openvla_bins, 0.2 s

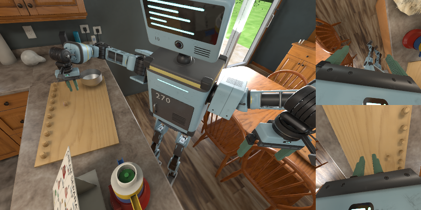R -498 -98 876, -6 73 68, -92 21 -32, 22. L 319 154 461, -6 72 69, -100 -9 1, 110. Base. Camera 797, 6 -72 -69

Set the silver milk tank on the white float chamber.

108 102 161 126 142 142 52 128 128 128 128 128 128 255 128 128 128
